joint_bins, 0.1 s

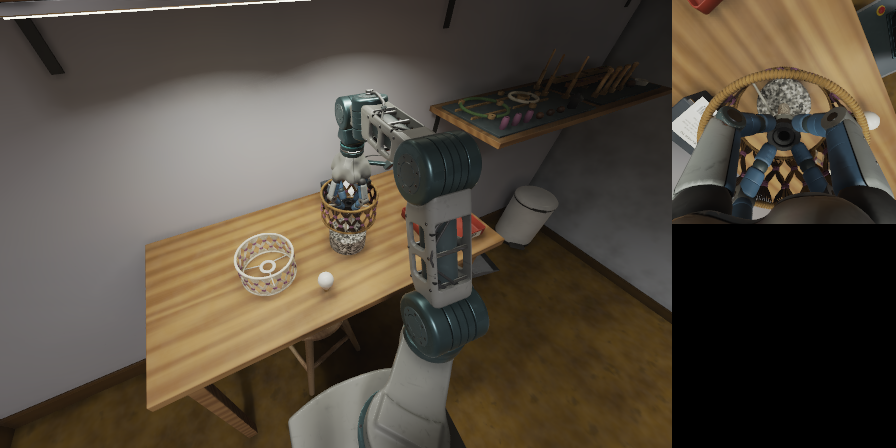R joints 43 -47 20 83 -1 77 -103, 590 -88 180, 0 1 -100, -31 95 0, 35, tips 0 -27 157, 27 0 157, 0 27 157, -28 0 157. Torso joints 523. Base. Head -18 45. Camera 17 138 698, 67 -22 -71, -31 -95 0

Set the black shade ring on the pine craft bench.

134 119 131 124 131 129 91 33 128 128 128 128 128 128 128 128 128 128 128 128 129 128 128 128 128 128
